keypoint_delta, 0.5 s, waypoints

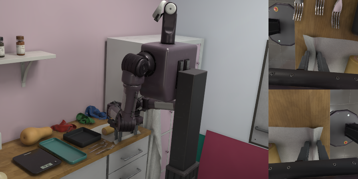R 45 814 1810, 0 100 0, 77 0 -64, 21. L -54 814 1697, 0 100 0, -77 0 64, 20. Base. Camera 1708, 2 27 96, 100 -6 0

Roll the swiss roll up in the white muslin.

R494503505510499493491499508 L494503504507499494489499509 B500500500
